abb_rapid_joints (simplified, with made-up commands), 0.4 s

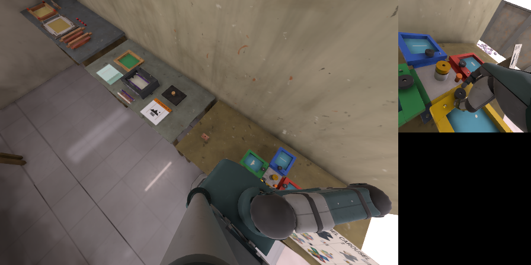R joints 43 91 130 -82 26, 275 -160 943, 25 12 -96, 46 -89 1, 21, tips 14 21 124, 16 69 125, 7 45 65. Torso joints 988. Base. Camera -18 210 1913, 27 24 -93, 66 -75 0
MoveAbsJ [42.6,90.7,130.5,-81.5,25.7], v10, fine, tool0;
g_MoveTo 20.9;
Set_thumb [13.6,20.9,124.1];
Set_index [16.5,69.0,125.0];
Set_middle [6.5,44.6,64.6];
Set_torso [987.7];
Set_base [0.0,0.0,0.0];

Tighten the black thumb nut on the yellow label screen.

MoveAbsJ [40.3,87.4,131.3,-76.4,10.2], v60, fine, tool0;
g_MoveTo 21.0;
Set_thumb [14.2,20.2,124.1];
Set_index [15.4,71.5,125.2];
Set_middle [6.5,43.5,72.8];
Set_base [-0.1,0.0,0.0];
